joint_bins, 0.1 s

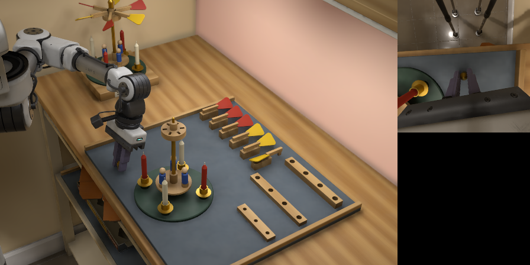R joints -69 84 95 141 -97 -94 97, 486 -22 31, -26 -4 -97, -17 98 1, 16. Torso joints 661. Base. Camera 69 -1061 973, 43 67 -60, 85 -52 2

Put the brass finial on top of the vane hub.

130 131 118 127 119 124 126 0 128 128 128 128
